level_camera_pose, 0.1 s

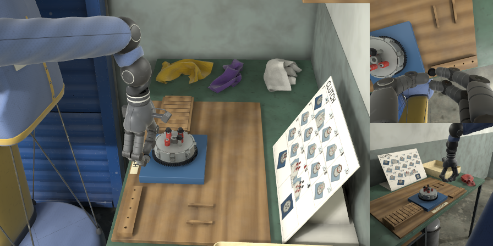R -137 869 1141, 1 100 -1, -38 -1 -92, 6, tips 0 -16 159, 15 18 161, -15 6 158. Base. Camera 1805, -2 56 83, 100 3 0
R466717535501600499462499408006t500500500i500500500m500500500 B500500500

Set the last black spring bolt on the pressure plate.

R472715549501600500503500400000t500505497i500492496m500501500
